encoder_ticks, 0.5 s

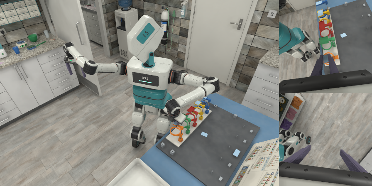R joints 117 16 67 97 62 100 59, 171 -605 234, 0 0 -100, 0 -100 0, 128. L joints 124 46 -117 91 -53 111 16, 380 291 179, -43 7 -90, 40 91 -12, 21. Torso joints 326. Base. Camera 1176 380 1079, -71 -30 -64, -35 93 -5
3383,2227,2812,3157,2750,3184,2719,128,3460,2566,717,3082,1440,3306,2235,21,326,0,0,2048

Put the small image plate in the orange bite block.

3383,2227,2812,3156,2750,3184,2719,128,3482,2540,708,3134,1398,3296,2306,0,326,0,0,2048
